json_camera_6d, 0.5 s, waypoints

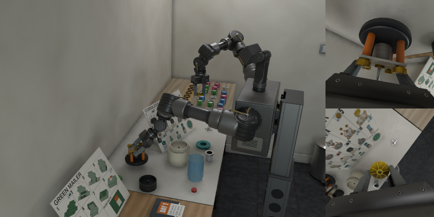R 237 -101 2071, 0 91 42, 89 -19 42, 53. L -161 237 1837, -72 68 12, 25 42 -87, 84. Base. Camera 1092, 0 -91 -42
{"right": {"position": [0.237, -0.101, 2.071], "rotation": [-0.461, -0.368, 0.807, 0.887, -0.193, 0.419], "gripper": 0.053}, "left": {"position": [-0.161, 0.237, 1.837], "rotation": [0.647, 0.597, 0.475, 0.253, 0.420, -0.872], "gripper": 0.084}, "base": [0.000, 0.000, 0.000]}

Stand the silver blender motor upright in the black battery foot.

{"right": {"position": [0.238, -0.101, 2.070], "rotation": [-0.461, -0.369, 0.807, 0.887, -0.192, 0.419], "gripper": 0.048}, "left": {"position": [-0.165, 0.260, 1.850], "rotation": [0.642, 0.606, 0.469, 0.251, 0.412, -0.876], "gripper": 0.074}, "base": [0.000, 0.000, 0.000]}
